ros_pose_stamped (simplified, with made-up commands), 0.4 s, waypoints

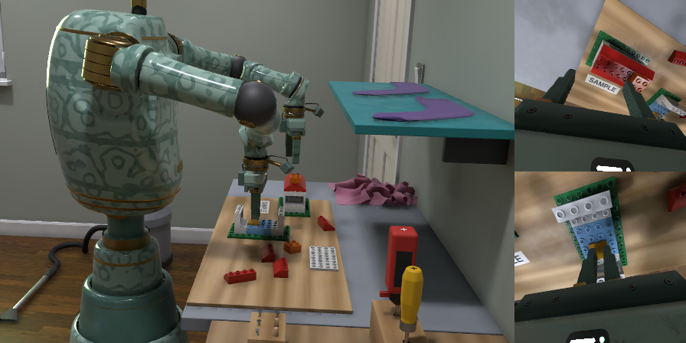R 349 -5 65, 1 0 -100, -6 -100 0, 12. L 440 271 159, 0 1 -100, 24 -97 -1, 78. Base. Camera 432 -1426 551, -6 97 -25, 100 6 2
right_pose: {position: {x: 0.3490, y: -0.0046, z: 0.0652}, orientation: {x: -1.000, y: 0.029, z: -0.006, w: 0.000}}
right_gripper: {position: 0.0117}
left_pose: {position: {x: 0.4395, y: 0.2710, z: 0.1590}, orientation: {x: -0.993, y: -0.119, z: -0.002, w: 0.006}}
left_gripper: {position: 0.0780}
base: {forward: 0.0000, left: 0.0000, turn_left: 0.000}

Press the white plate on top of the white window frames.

right_pose: {position: {x: 0.3884, y: -0.0408, z: 0.1061}, orientation: {x: -0.978, y: 0.208, z: -0.006, w: 0.000}}
right_gripper: {position: 0.0777}
left_pose: {position: {x: 0.4393, y: 0.2710, z: 0.1590}, orientation: {x: -0.993, y: -0.119, z: -0.002, w: 0.007}}
base: {forward: -0.0001, left: -0.0001, turn_left: 0.000}
